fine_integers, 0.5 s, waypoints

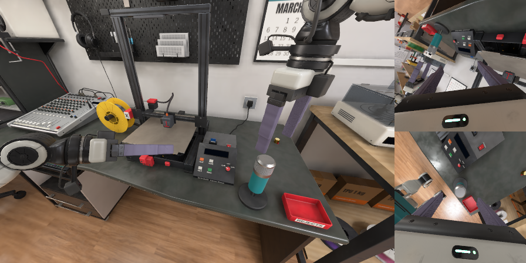R 468 -115 997, 0 0 -100, 72 -69 0, 107. L 433 195 932, 61 -71 -36, 50 69 -52, 108. Base. Camera 157 20 1200, 81 19 -55, 22 -97 0
46800,-11524,99654,-28873,-12261,24,10707,43346,19535,93226,2745,20457,-9448,10799,0,0,0

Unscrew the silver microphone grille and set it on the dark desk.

46397,-11334,98962,-31113,4041,-4,9948,44144,11829,92056,7379,16801,-9461,9783,-18,-4,-2
